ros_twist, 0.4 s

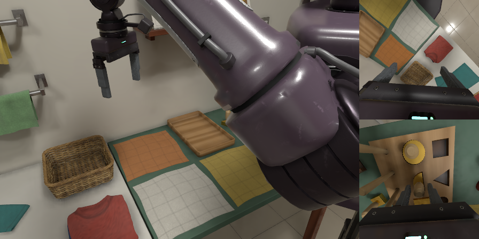R 179 -578 73, -1 0 -100, -77 63 1, 42. L 512 -17 406, 0 0 -100, 0 100 0, 110. Base. Camera 102 451 648, 40 -76 -51, -89 -45 -4

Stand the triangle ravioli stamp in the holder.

right_twist: {linear: {x: 0.014, y: 0.013, z: 0.128}, angular: {x: 0.01, y: -0.03, z: -0.11}}
right_gripper: {position: 0.042}
left_twist: {linear: {x: 0.000, y: 0.001, z: 0.000}, angular: {x: 0.00, y: 0.00, z: 0.00}}
left_gripper: {position: 0.110}
cmd_vel: {linear: {x: 0.000, y: 0.000}, angular: {z: 0.000}}
